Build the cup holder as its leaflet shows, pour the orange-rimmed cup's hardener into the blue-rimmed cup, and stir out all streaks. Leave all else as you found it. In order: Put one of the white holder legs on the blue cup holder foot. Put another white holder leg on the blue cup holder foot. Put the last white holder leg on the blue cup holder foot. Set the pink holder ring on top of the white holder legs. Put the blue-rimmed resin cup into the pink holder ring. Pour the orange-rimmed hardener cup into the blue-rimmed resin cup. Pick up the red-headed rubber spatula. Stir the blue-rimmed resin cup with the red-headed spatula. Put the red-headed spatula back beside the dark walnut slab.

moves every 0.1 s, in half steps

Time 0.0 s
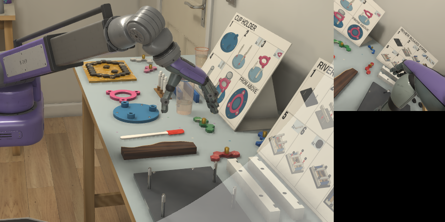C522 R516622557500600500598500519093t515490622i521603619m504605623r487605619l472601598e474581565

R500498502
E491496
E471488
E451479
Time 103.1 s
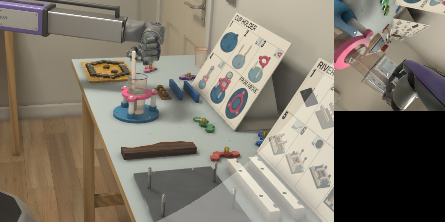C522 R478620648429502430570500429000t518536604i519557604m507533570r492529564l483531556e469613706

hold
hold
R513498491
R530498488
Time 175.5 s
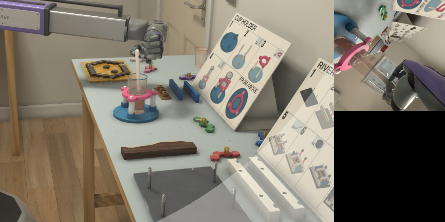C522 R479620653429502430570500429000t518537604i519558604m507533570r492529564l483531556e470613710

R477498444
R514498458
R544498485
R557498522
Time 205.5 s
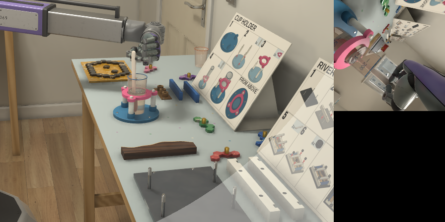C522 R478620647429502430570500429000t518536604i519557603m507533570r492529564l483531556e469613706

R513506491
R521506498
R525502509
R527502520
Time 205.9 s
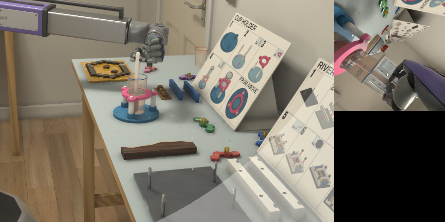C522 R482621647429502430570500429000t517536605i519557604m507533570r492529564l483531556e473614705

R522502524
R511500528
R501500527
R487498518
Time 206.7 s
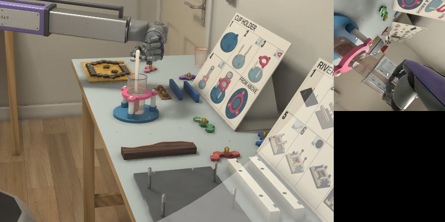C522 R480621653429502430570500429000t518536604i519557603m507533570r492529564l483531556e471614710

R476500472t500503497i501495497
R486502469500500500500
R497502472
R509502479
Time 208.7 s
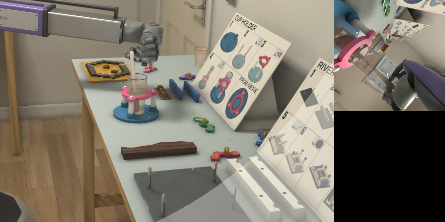C522 R477621648429502430570500429000t517537604i519558604m507533570r492529564l483531556e468614706

R520500487
R527500499
R530500509
R528500519
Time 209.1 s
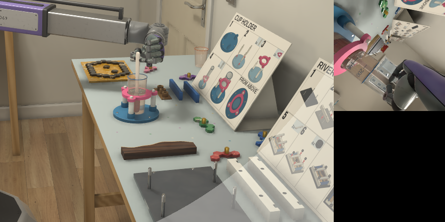C522 R481621647429502430570500429000t517537604i519558604m507533570r492529564l483531556e473614706

R522500524
R512500527
R500500525
R487498518
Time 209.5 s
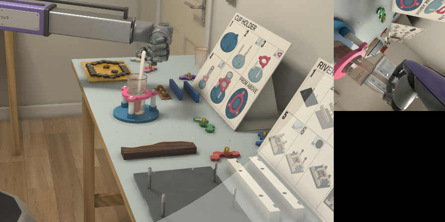C522 R485621652429502430570500429000t517537604i519558604m507533570r492529564l483531556e476615710

R478498510
R471498497
R468498487
R470500478
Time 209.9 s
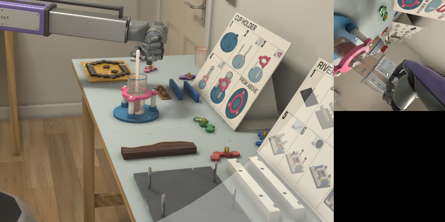C522 R481621653429502429571500429000t518537604i519558604m507533570r492529564l483531556e471614710

R474500473
R484500470
R496502471
R509502479
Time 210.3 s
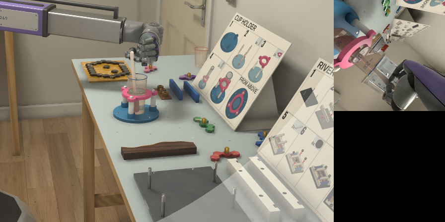C522 R477621648429502430570500429000t518537604i519558604m507533570r492529564l483531556e468614706

R520500487
R527500499
R530500509
R527500520
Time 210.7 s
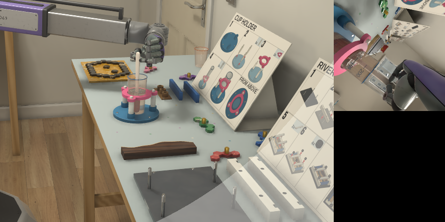C522 R482621647429502430570500429000t517537604i519558604m507533570r492529564l483531556e473614706

R522500524
R512500527
R503498526
R487498518
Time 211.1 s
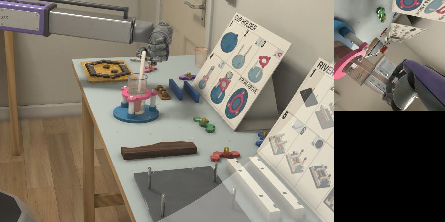C522 R485621652429502430570500429000t517537604i519558604m507533570r492529564l483531556e476615710

R478498510
R470498498
R468500487
R470500478
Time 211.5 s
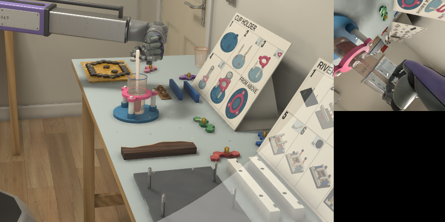C522 R480621653429502429571500429000t518537604i519558604m507533570r492529564l483531556e471614710

R476500472
R488500473
R501500477
hold
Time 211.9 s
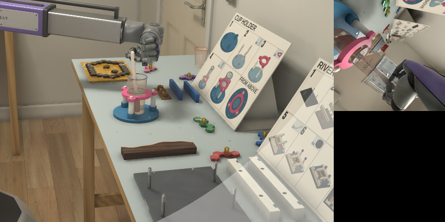C522 R478621648429502430570500429000t518537604i519558604m507533570r492529564l483531556e469614706

R502500492
hold
hold
hold
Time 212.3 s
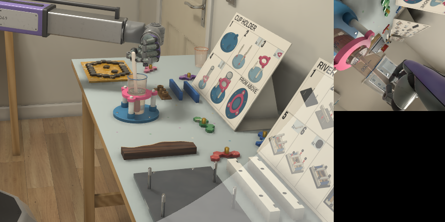C522 R478621647429502430570500429000t517537604i519558604m507533570r492529564l483531556e469614706

hold
R515496490
R532492487
R544492510
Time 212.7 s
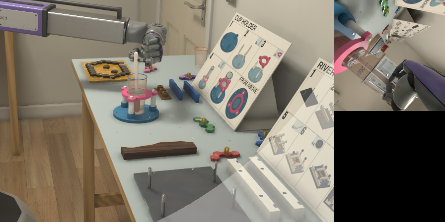C522 R480621647429502430570500429000t517537604i519558604m507533570r492529564l483531556e472614705

R541494539
R514496552
R481498542
R451498510
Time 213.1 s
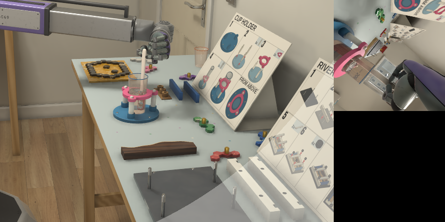C522 R486620653429502430570500429000t518537604i519558604m507533570r492529564l483531556e475613711

R439498480
R452498453
R477498444
R516498457
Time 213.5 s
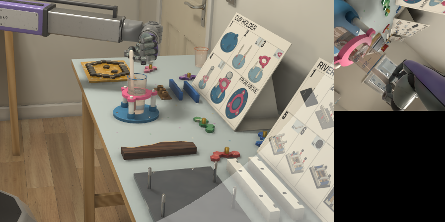C522 R477620649429502430570500429000t518537604i519558604m507533570r492529564l483531556e467613706

R544498485
R557498522
R547498545
R515498553
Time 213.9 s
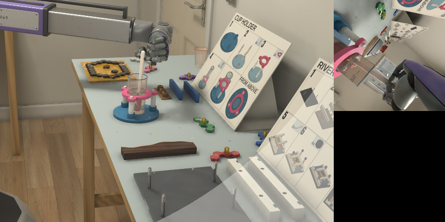C522 R486620650429502430570500429000t517537604i519558604m507533570r492529564l483531556e477613707

R481498542
R451498510
R439498480
R452498453
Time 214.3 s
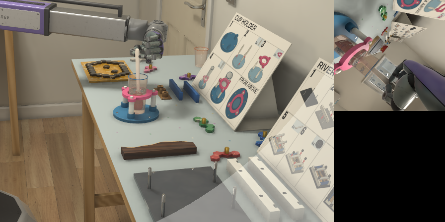C522 R479620653429502429571500429000t518537604i519558604m507533570r492529564l483531556e470613711

R477498444
R516498457
R544498485
R556500520
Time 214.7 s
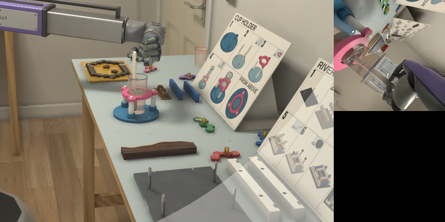C522 R480620645429502430570500429000t517537604i519558604m507533570r492529564l483531556e471613704

R547498545
R515498553
R482498543
R451498510
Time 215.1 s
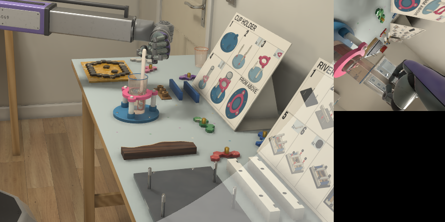C522 R486620653429502430570500429000t518537604i519558604m507533570r492529564l483531556e475613712

R439498478
R452498453
R479498443
R517498459
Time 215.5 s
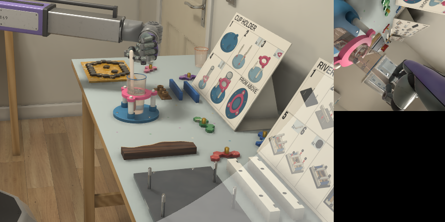C522 R477620649429502430570500429000t518537604i519558604m507533570r492529564l483531556e467613706

R544498485
R554498521
R547498545
R515498553
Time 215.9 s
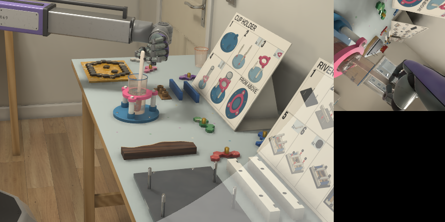C522 R485620648429502430570500429000t517537604i519558604m507533570r492529564l483531556e476613707

R482498543
R451498510
R439498480
R452498453
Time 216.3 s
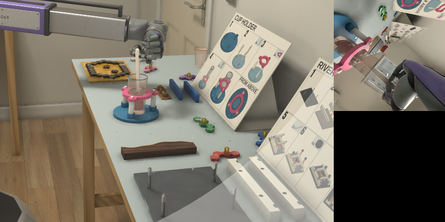C522 R481620654429502429571500429000t518537604i519558604m507533570r492529564l483531556e470613710

R477498444
R514498458
R544498485
R556498520
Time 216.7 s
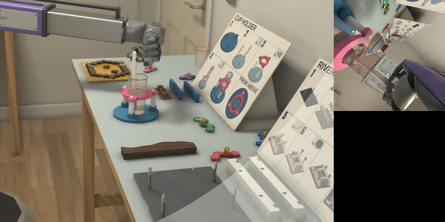C522 R480620645429502430570500429000t517537604i519558604m507533570r492529564l483531556e471613704

R548498547
R514498552
R481498542
R451498510
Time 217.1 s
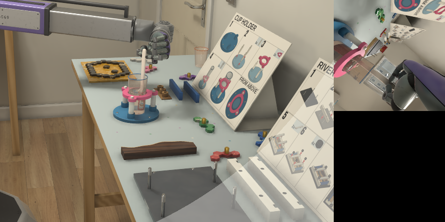C522 R486620653429502430570500429000t518537604i519558604m507533570r492529564l483531556e475613711

R439498480
R452498453
R479498443
R517498459
